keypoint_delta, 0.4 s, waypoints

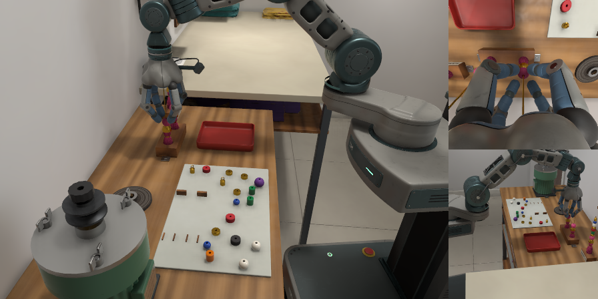R -154 433 871, 1 100 0, -76 1 -65, 28, tips 0 -23 158, 23 0 158, 0 24 157, -23 0 158. Base. Camera 555, 1 53 85, 100 -1 0

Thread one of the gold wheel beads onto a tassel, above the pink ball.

R500491500504499504496499496t500497500i503500500m500502500r497500500 B500500500
